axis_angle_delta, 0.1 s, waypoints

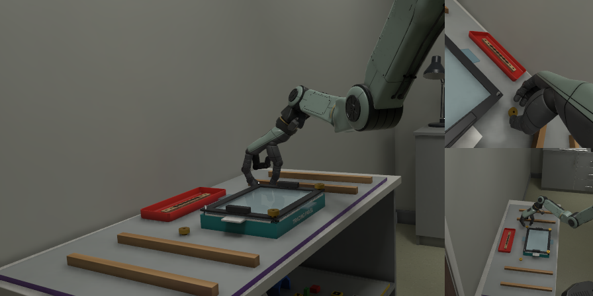R 487 -526 53, 0 0 -100, 99 -13 0, 33, tips 19 30 148, 31 82 149, 8 82 150, -13 48 80. Base. Camera 274 880 370, 23 -96 -15, -97 -22 -6

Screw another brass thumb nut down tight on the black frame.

position: 0.0 -0.2 -1.2; rotation: 0.59 -0.73 -0.34 0.3; gripper: 2.9; thumb: 0.1 0.3 0.0; middle: 0.0 -0.1 0.0; ring: 0.0 0.0 -0.1
base: 0.0 0.0 0.0
